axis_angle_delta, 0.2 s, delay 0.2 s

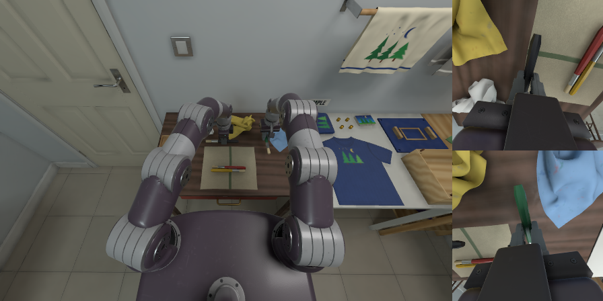R 587 -213 852, 1 0 -100, 6 -100 0, 17. L 567 12 851, 1 0 -100, -100 1 -1, 17. Base. Head 0 57. Camera 14 -1 1618, 54 0 -84, 0 -100 0

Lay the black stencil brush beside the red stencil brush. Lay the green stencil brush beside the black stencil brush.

right position: -4.0 -1.3 0.3; rotation: -0.02 0.03 1.00 15.7; gripper: 1.1
left position: -4.6 -1.2 0.3; rotation: 0.16 0.98 -0.09 0.3; gripper: 1.1
base: 0.0 0.0 0.0
